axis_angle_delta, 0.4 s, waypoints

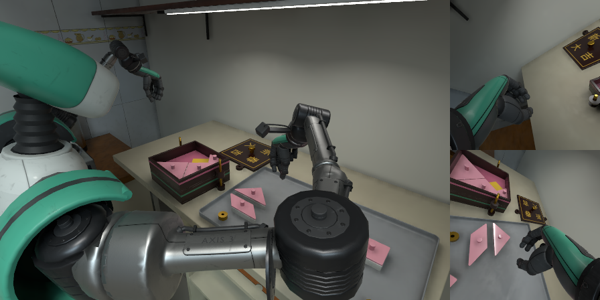R 570 -169 135, -1 0 -100, 54 84 0, 23, tips 15 28 124, 24 66 125, 6 66 125, -10 41 65, -22 39 59. L 528 430 245, 1 -1 -100, -98 -18 -1, 18, tips 15 -30 124, 21 -63 125, 4 -63 125, -12 -64 121, -28 -65 109. Base. Camera 37 -533 529, 59 66 -46, 73 -68 -3

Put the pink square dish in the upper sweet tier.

right position: 0.8 -15.2 -3.2; rotation: -0.02 0.01 -1.00 22.7; gripper: 2.3; thumb: 0.0 0.0 0.0; index: 0.0 0.0 0.0; middle: 0.0 0.0 0.0; ring: 0.0 0.0 0.0; little: 0.1 0.0 -0.1
left position: 0.0 0.0 0.0; rotation: 0.88 0.47 0.04 0.1; thumb: 0.0 0.1 0.0; index: 0.0 0.0 0.0; ring: 0.0 0.1 0.0; little: 0.0 0.0 0.0
